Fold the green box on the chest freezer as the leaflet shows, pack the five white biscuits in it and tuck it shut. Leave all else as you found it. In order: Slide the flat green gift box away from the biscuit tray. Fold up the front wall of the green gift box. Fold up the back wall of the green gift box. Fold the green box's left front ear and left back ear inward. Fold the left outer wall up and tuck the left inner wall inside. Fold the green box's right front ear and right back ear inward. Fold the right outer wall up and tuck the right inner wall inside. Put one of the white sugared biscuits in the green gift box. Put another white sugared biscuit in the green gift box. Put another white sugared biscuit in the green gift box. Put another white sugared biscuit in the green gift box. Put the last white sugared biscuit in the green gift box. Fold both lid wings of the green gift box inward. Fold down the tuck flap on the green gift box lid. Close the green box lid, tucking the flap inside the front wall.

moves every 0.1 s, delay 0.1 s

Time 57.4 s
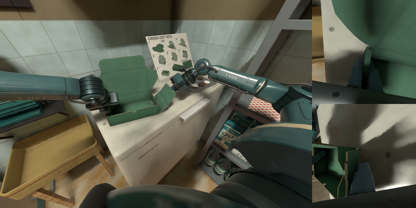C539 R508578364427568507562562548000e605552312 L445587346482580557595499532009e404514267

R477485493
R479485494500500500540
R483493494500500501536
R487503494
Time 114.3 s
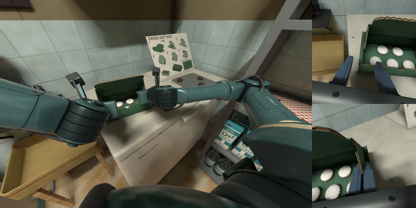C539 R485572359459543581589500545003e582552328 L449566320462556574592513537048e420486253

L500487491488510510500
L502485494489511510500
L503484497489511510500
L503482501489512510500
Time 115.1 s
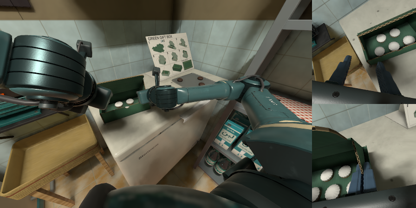C539 R485572359459543581589500545003e582551328 L451553317467568565589545497050e417480241

L504482508489512509500e501499500
L504483510490512509500
L504484513490513509500
L503486518489514508500
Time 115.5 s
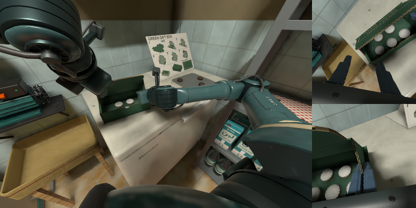C539 R485572359459543581589500545003e582552328 L454544322470575559578555471050e417481242

L503487522489514507500
L502489524490514506500
L502490526490514506500
L501490527490514507500
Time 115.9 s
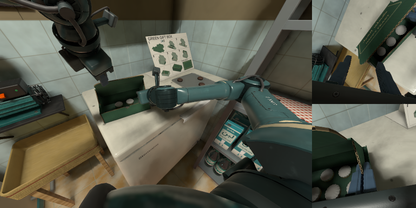C539 R485572359459543581589500545003e582552328 L455539331474581553565555447050e418485250

L503492526490514507500
L506503521489514505500
L509514516489513503500
L509522507490510501500
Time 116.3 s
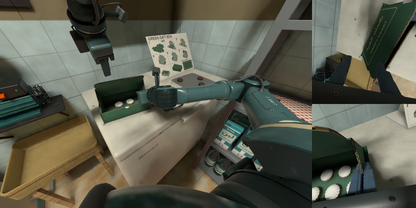C539 R485572359459543581589500545003e582552328 L457538341477587544548550427050e422490259

L508525499492506499500
L507525494494502498500
L506525492494500497500
L504527494496500498500
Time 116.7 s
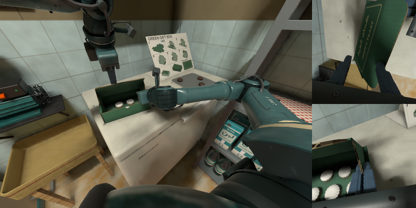C539 R485572359460543581590500544003e582552328 L460546341481591537542541419050e422494263

L501528497498500499500e497506504
L498527502499500499500e498506505
L497523506
L498511502
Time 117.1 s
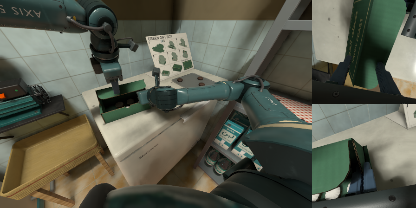C539 R485572359459542581589500545003e582552328 L461556339483593532543536417050e421497265

L501497497501500501500
L502487494504500502500
L502486495507499503500
L501491497
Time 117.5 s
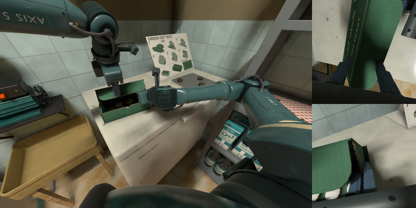C539 R485572359459543581589500545003e582552328 L461556339482592535542539418050e421495263

L501497499502500501500
L500500500
hold
R500500500500500500518
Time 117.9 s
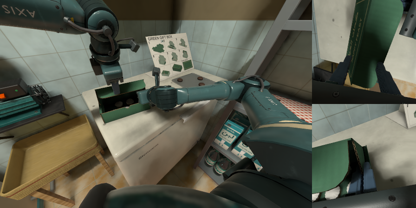C539 R485572359459543581589500545003e582552328 L461554338481591538542543420050e421494262

R501499499
R501497498
R501496499
R501495497
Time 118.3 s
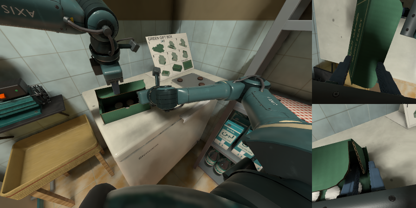C539 R486571358459543581589500545021e582551328 L461554338481591538542543420050e421494262

R506495489498500499500
R510494480497500498500
R513493476496500497500
R515493478495499497500
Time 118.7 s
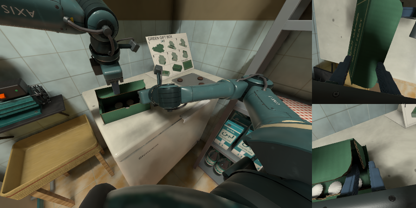C539 R488569352460546579589500545021e583549328 L461554338481591538542542420050e421494262

R526495496492499495500e527486487
R537497516488500493500
R531497532484500493500
R516497539483499494500
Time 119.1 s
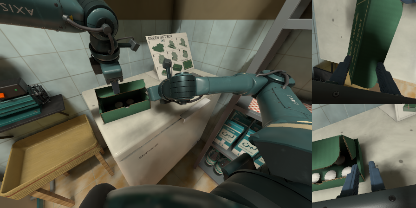C539 R500566353464559572589499546021e595544321 L461553338481591538542542420050e421494262

R504499544482498494500
R498499546482498493500
R494498545482498493500
R491499542482498494525
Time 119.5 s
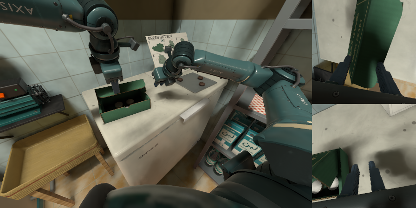C539 R502565372468579553588504548021e588541325 L461553338481591538542542420050e421494262

R485500533482498497500
R479500524483497499500
R472500515483497501500
R468500510482497502500
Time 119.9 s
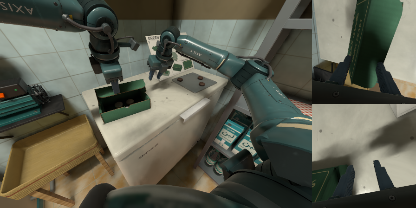C539 R495564385470591529586513549046e570539332 L461553338481591538542542420050e421494262

R466500506482497503500
R465501503483497503500
R462502494487498502500
R457504486491499501500
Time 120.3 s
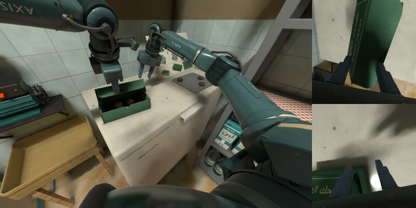C539 R482565386465594505583528548046e554537335 L461553338481591538542542420050e421494262

R453505479494500501500
R452506475495500501500
R452505472495500502500
R456505474496500502500
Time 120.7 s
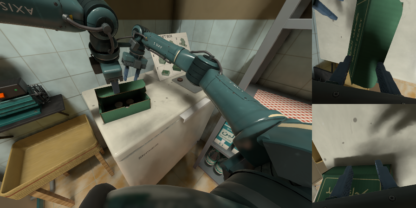C539 R460567377464593493582535546046e534537333 L461553338481591538542542420050e421494262

R472503483497500501500
hold
hold
R501500501
